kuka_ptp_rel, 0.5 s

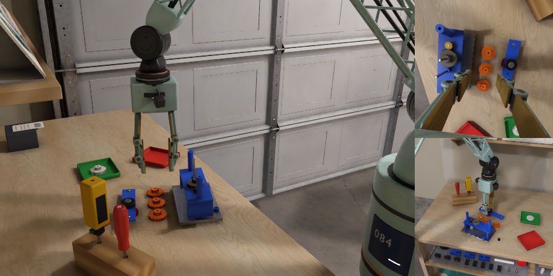R joints 37 35 111 0 34 -111, 598 -433 999, 1 0 -100, 96 -29 1, 66. Torso joints 167. Camera 932 542 1482, -42 -83 -37, -89 45 0

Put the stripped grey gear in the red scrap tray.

PTP_REL {A1 0.53, A2 -7.88, A3 10.12, A4 -0.23, A5 -2.33, A6 -0.36}
